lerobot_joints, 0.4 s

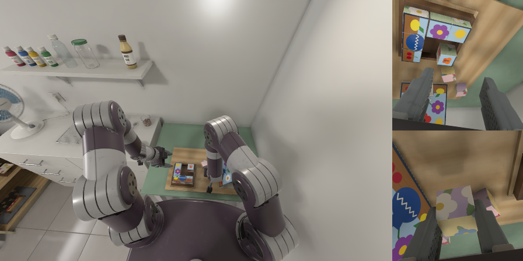R joints -32 43 28 122 22 -39 12, 369 -58 92, 45 1 -89, -1 100 1, 41. L joints 21 12 41 118 -92 -30 -9, 370 189 198, 30 -42 -85, 95 20 24, 59. Torso joints 783. Base. Camera 20 8 876, 65 5 -75, 8 -100 0
{"right_j1.pos": -31.8, "right_j2.pos": 42.8, "right_j3.pos": 27.7, "right_j4.pos": 122.3, "right_j5.pos": 21.6, "right_j6.pos": -38.7, "right_j7.pos": 11.5, "right_grip.pos": 44, "left_j1.pos": 21.1, "left_j2.pos": 11.6, "left_j3.pos": 41.1, "left_j4.pos": 117.7, "left_j5.pos": -91.7, "left_j6.pos": -30.2, "left_j7.pos": -8.6, "left_grip.pos": 63, "t1.pos": 783.4, "forward.pos": 0.0, "left.pos": 0.0, "turn_left.pos": 0.0}

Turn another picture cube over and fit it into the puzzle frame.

{"right_j1.pos": -27.6, "right_j2.pos": 35.8, "right_j3.pos": 25.0, "right_j4.pos": 124.4, "right_j5.pos": 3.8, "right_j6.pos": -33.1, "right_j7.pos": 8.0, "right_grip.pos": 37, "left_j1.pos": 20.5, "left_j2.pos": 13.2, "left_j3.pos": 40.3, "left_j4.pos": 111.9, "left_j5.pos": -105.3, "left_j6.pos": -32.4, "left_j7.pos": -27.9, "left_grip.pos": 63, "t1.pos": 783.4, "forward.pos": 0.0, "left.pos": 0.0, "turn_left.pos": 0.0}
